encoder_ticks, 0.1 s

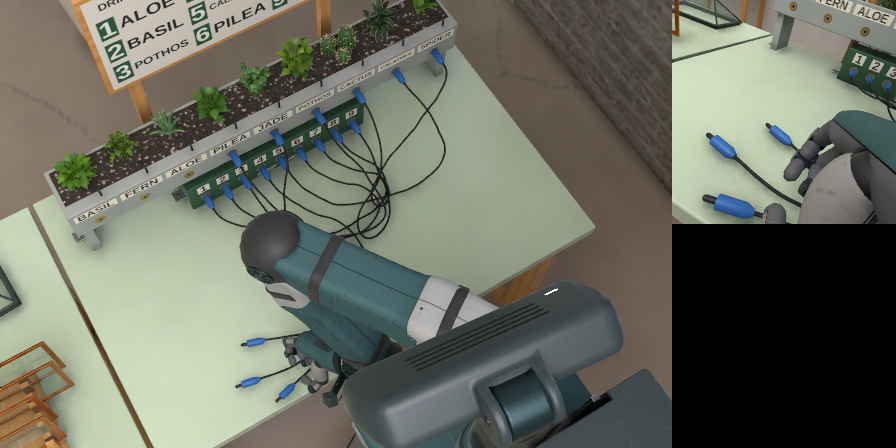R joints -34 80 135 -80 37, 303 204 33, -3 42 -91, 100 9 1, 14, tips 18 26 107, 17 68 108, 6 43 74. Torso joints 781. Base. Camera -135 363 1684, 36 -20 -91, -50 -87 -1
1661,2964,3585,1139,2474,14,18,26,107,17,68,108,6,43,74,781,0,0,2048

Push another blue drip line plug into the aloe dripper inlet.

1653,2976,3575,1135,2464,14,18,26,107,17,68,107,7,43,74,781,0,0,2048
